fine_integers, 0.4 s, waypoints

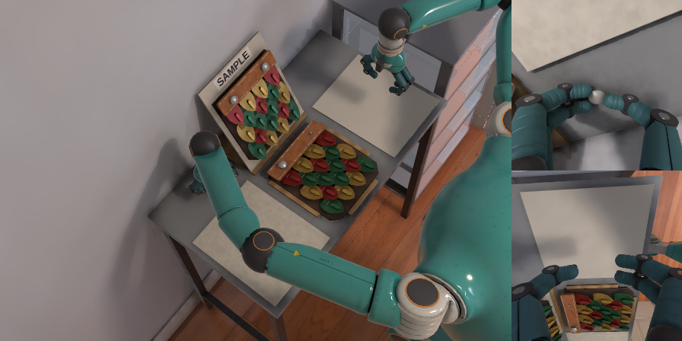R 431 -288 120, 1 0 -100, -99 11 -1, 44, tips 0 -31 129, 12 30 131, -12 30 130. L 691 135 5, 7 -3 -100, 50 87 1, 13, tips 0 17 129, 12 -14 131, -12 -13 131. Base. Camera 72 649 1546, 32 -35 -88, -84 -54 -9
43103,-28829,12041,-20956,23331,-124,4398,0,-3119,12923,1152,3002,13057,-1151,2976,13046,69056,13526,461,7860,29639,-176,1343,0,1719,12927,1151,-1366,13087,-1151,-1303,13094,0,0,0

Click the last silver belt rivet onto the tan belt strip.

43099,-28801,12051,-20950,23323,-129,4347,0,-3058,12940,1151,3033,13059,-1152,3011,13047,67595,13689,3910,7860,29653,-170,0,0,755,12382,1151,-614,12685,-1151,-666,12693,1,1,0
